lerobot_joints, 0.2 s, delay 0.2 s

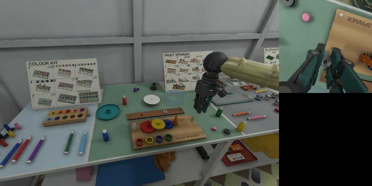R joints 146 77 49 125 -73 -96 46, 535 -421 914, 0 -1 -100, 4 100 -1, 15. Torso joints 436. Base. Camera 138 -21 1305, 82 -18 -54, -21 -98 0
{"j1.pos": 146.3, "j2.pos": 77.4, "j3.pos": 48.8, "j4.pos": 124.6, "j5.pos": -73.4, "j6.pos": -96.2, "j7.pos": 46.1, "grip.pos": 13, "t1.pos": 436.1, "forward.pos": 0.0, "left.pos": 0.0, "turn_left.pos": 0.0}

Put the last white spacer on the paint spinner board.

{"j1.pos": 145.6, "j2.pos": 75.6, "j3.pos": 48.7, "j4.pos": 125.2, "j5.pos": -72.5, "j6.pos": -93.9, "j7.pos": 47.8, "grip.pos": 0, "t1.pos": 436.0, "forward.pos": 0.1, "left.pos": 0.0, "turn_left.pos": 0.0}
